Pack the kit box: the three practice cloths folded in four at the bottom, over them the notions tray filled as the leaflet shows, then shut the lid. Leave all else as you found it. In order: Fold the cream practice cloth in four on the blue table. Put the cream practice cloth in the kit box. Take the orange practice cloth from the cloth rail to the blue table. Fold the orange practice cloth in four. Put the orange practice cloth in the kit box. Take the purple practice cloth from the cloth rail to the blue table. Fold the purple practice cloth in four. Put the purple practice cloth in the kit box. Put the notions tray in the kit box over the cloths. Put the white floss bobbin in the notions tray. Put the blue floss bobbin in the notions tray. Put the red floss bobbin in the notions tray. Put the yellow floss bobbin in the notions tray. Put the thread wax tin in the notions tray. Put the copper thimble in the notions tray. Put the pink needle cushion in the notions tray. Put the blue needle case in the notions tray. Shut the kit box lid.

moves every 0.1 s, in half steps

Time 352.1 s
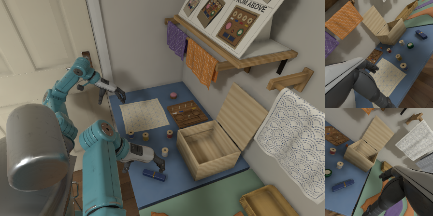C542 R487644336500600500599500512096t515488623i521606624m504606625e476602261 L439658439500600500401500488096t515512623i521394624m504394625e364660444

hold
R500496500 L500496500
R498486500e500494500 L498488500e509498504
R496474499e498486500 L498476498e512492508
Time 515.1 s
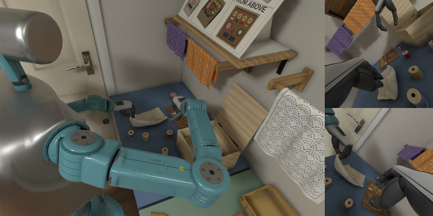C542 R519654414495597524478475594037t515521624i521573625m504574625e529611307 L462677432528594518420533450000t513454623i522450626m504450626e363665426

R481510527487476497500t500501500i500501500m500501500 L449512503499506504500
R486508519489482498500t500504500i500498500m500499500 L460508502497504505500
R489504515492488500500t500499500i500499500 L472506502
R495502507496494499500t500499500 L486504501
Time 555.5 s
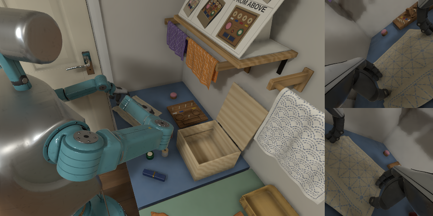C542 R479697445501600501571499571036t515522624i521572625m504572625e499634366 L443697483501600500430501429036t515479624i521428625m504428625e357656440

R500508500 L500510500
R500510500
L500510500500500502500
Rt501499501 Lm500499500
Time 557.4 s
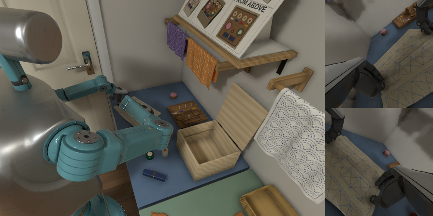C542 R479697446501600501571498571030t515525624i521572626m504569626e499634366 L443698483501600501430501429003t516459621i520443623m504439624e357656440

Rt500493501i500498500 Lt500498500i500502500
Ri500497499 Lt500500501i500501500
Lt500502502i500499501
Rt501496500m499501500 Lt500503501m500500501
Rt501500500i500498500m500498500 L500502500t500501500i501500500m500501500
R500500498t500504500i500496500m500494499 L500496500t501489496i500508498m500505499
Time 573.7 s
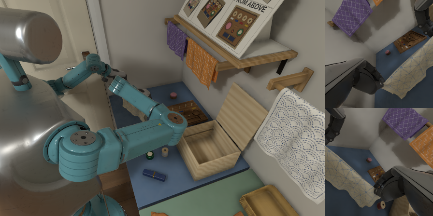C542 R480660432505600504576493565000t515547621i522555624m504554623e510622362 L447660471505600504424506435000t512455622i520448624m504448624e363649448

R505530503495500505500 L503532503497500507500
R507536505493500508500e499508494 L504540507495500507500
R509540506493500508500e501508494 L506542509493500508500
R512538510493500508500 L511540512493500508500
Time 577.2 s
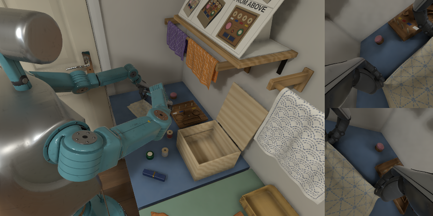C542 R506695454485598485570521568000t514546622i521557625m504555624e497628372 L473695493484598487425479437000t513455622i522447625m504446625e402634446

Rt501488503m501503501 Lt503511503i499495501
Rt501491502 Lt503509502i500496500
Rt500494500i500504500m500504500 Lt501506500i500495500m500496500
Rt500497500 Lt500503500i500497500
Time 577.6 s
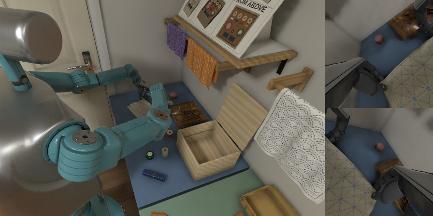C542 R506695454485598485570521568010t515534625i521558625m504559625e497628372 L473695493484598487425479437010t516467625i521441625m504441625e402634446

hold
Lt499500500
Rt500497500i500503500m500504500 Lt499503500i500496500m500497500
Ri500503500 Lm500497500
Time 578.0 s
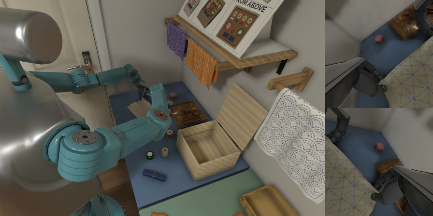C542 R506695454485598485570521568015t515532625i521562625m504562625e497628372 L473695493484598487425479437015t515468625i521438625m504438625e402634446

hold
hold
hold
hold
R500486502503494497500t500497500i500503500m500503500e515490493 L502486500502502498500t500502500i500499500m500498500
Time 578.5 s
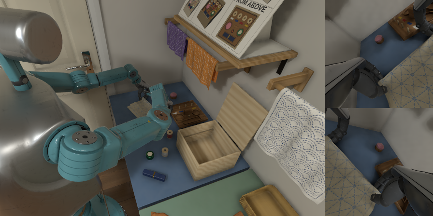C542 R506695454485598485570521568020t515530625i521564625m504565625e497628372 L473695493484598487425479437020t515471625i521435625m504436625e402634446

R500470502507490494500t500498500i500502500m500502500 L504470499505504493500
R502456498510484492500t500493500i500507500m500506500 L501458496510504488500t500503500i500497500m500497500
R499452494512478491500t500498500i500502500m500502500 L498452492513502483500t500501500i500498500
R498452490512472491500t500493500i500506500m500506500 L493450485516500480500t500502500i500498500m500498500
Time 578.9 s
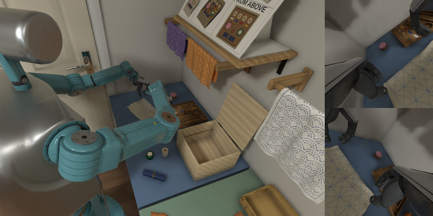C542 R506686454493599492561511579029t515525625i521569625m504569625e504626367 L473686493494600495422492437025t515473625i521433625m504433625e394639447

R495454485511470494500t500498500i500501500m500502500 L489454478518500478500
R491458477511470496500t500493500i500507500m500506500 L483458469518500478500e432538498
R489460470511470496500t501498500i500502500m500501500 L480460463518498478500i500499500m500499500
R488464462509470496500t501494500i500506500m500506500 L476464456518498478500
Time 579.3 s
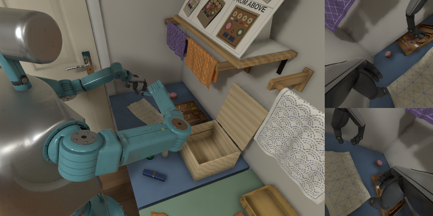C542 R504677449498600499542501591040t515520625i521574625m504574625e513624357 L470676486510599509424513437027t514474625i521432625m504432625e380647447

R485470456509472496500t500498500i500501500m500502500 L473468451516498478500t501501500
R484476454510474498500t500493500i500506500m500507500 L468472447516498480500
R484480452510474498500t500498500i500501500m500501500 L468478445516498480500
R481484451507476496500t500494500i500506500m500506500e527490445 L467484444515500483500
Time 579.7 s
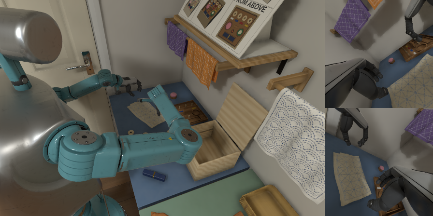C542 R501672439501600506524494597049t515515625i521579625m504579625e520623345 L464671476525595521428532439029t515475625i521431625m504431625e367655441

R482490453507478496500t500498500i500502500m500501500e524490450 L468488445513500485500i500499500
R486494462506484499500t500493500i500507500m500507500 L472494457510500488500
R490498473504488499500t500492500i500508500m500508500 L482498471507498492500
R495498487 L491498486
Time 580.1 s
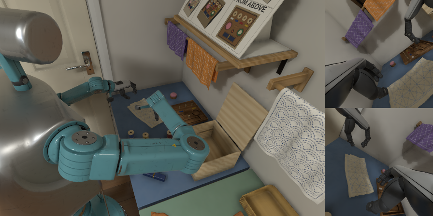C542 R498670432502599511513489599065t515507625i521587626m504587625e524622336 L459669468532591527431542441029t515475625i521431625m504431625e358660435

hold
hold
hold
hold
B503503495
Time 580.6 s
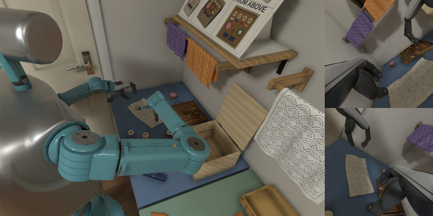C542 R498670432502599511513489599069t515505625i521589626m504589625e524622336 L459669467532591527431542441029t515475625i521431625m504431625e358661435

B512510481
B523518463
B531524450
B534526446
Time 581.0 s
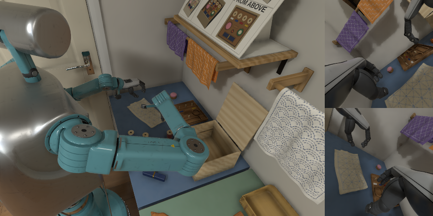C542 R508670433503599510524489596069t515505625i521589626m504589625e523622334 L474669473535591523425542449029t515475625i521431625m504431625e368661449

B530524452
B521517466
B509507485
L499498496
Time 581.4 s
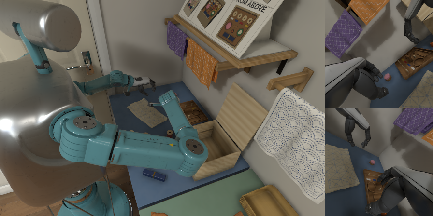C542 R516671433503599510532490594069t515505625i521589626m504589625e522622333 L485669476536591520420541456029t515475625i521430625m504431625e380661464

hold
hold
hold
hold
hold
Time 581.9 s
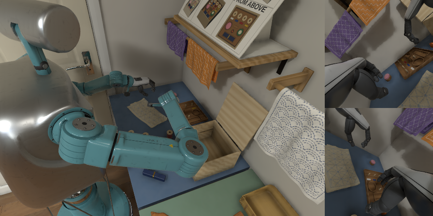C542 R516670432504599510532489594069t515505625i521589626m504589625e522622333 L485669475536591520421542456029t515475625i521430625m504431625e379661463

R495500505500492500500t500498500i500502500m500502500 L492500502498498500500
R488500511498484500500t500497500i500503500m500503500 L482500504498494502500
R479502517498476500500t500496500i500504500m500504500 L471502506499492504500
R472504522498470500500i500503500 L465502509497490505500
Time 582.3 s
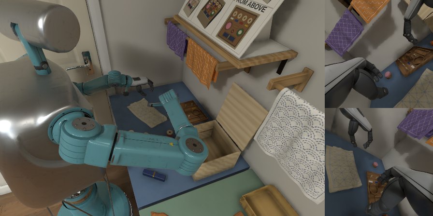C542 R513670434502600510522490597075t515502625i521592626m504592625e522621335 L481669476534592521422540453029t515475625i521430625m504431625e377661463

R469508525498468500500t500496500i500504500m500504500 L461502510495490505500
R467508529498468500500 L461502508495490505500
R467510529496466501500t500495500i500505500m500505500 L462502506497488507500
R466512532496466501500 L462504506497488507500
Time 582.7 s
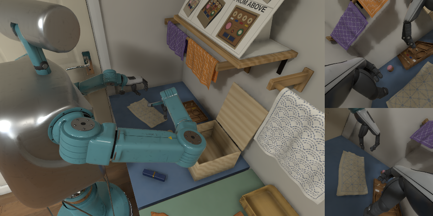C542 R507672440500600508499492600085t515497625i521597626m504597625e522620342 L473670477529593520424536445029t515475625i521430625m504431625e373661462

R466512534498468500500t500495500i500505500m500505500 L462504506497490505500
R462514535498468498500 L460506506495490505500
R461516537498468498500t500498500i500502500m500503500 L459504507495490507500
R458516542498468498500t500499500 L458506505495490507500
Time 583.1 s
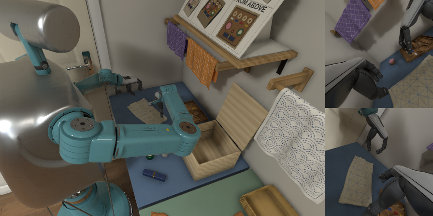C542 R499675448499600505475495597094t515492624i521602625m504601625e519621352 L464671479524595519427531439029t515475625i521430625m504431625e368661462

R456518544498470500500e475502563 L458506505495490507500
R453518547498472498500 L458508503493490508500
R455520548498474498500 L458508505493490508500
R455524548498474498500 L460510504493492506500
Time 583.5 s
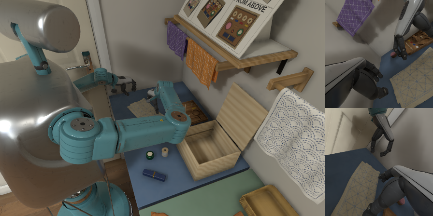C542 R489679457499600503455497589096t515491624i521602625m504602625e512622365 L455672480518597517430525433029t515475625i521430625m504431625e362661461

R458532544498472498500 L464510504493492506500
R463538539498470498500 L468508503493490508500
R477546525500476498500 L480504502495492507500
R488552513500482498500 L492502500497494505500e503496505
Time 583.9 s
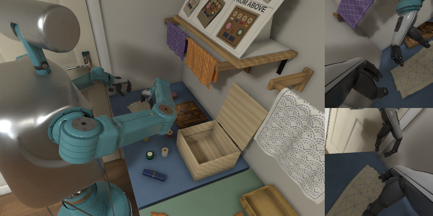C542 R482687465499600501439499579096t515491624i521602625m504602625e501626377 L449674480513598514434519427029t515475625i521430625m504431625e359660461

R497548505 Le503496505
R498536502 L500500500
R500520500
hold
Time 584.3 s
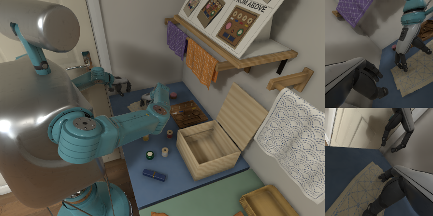C542 R481695466499600501435499576096t515491624i521602625m504602625e496629380 L448674480512598513435518426029t515475625i521430625m504431625e359660462

hold
hold
R502502500
R502504500
R500506500
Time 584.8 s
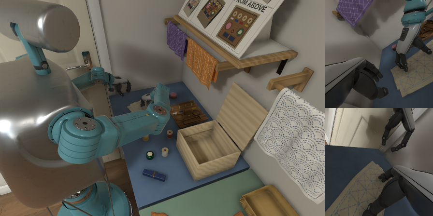C542 R482695466500600501436499576096t515491624i521602625m504602625e496630380 L448674480512598513434518427029t515475625i521430625m504431625e359660462

R498508500
R498508500
R500508500
R500508500
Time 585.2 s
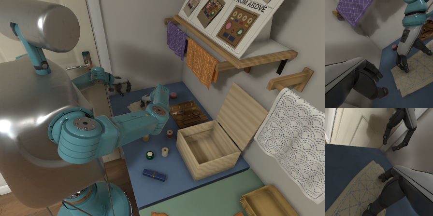C542 R482697466500600501436499576096t515491624i521602625m504602625e495630380 L448674480512598513434518427029t515475625i521430625m504431625e359660462

R500508500
R500506500
R500508500
hold
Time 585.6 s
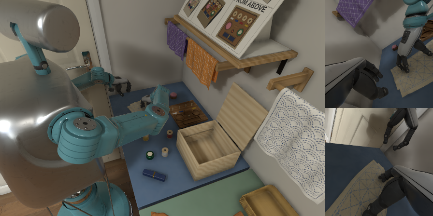C542 R482698466499600501436499576096t515491624i521602625m504602625e494631381 L448674480512598513434518427029t515475625i521430625m504431625e359660462

Rt501501500m501501500
hold
hold
Rt500503501i500498500m500499500
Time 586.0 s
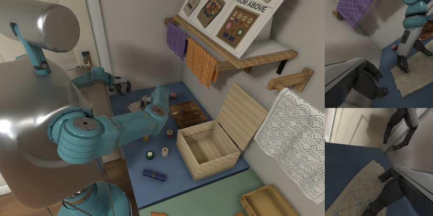C542 R481698466499600502436498576096t515491624i521602625m504602625e494631381 L448674480512598513434518427029t515475625i521430625m504431625e359660462

Rt500513503i499494501m500495500
Rt500525504i499487503m500491501
Rt501534503i499483503m500488501
Rt502537499i500481501m500488500
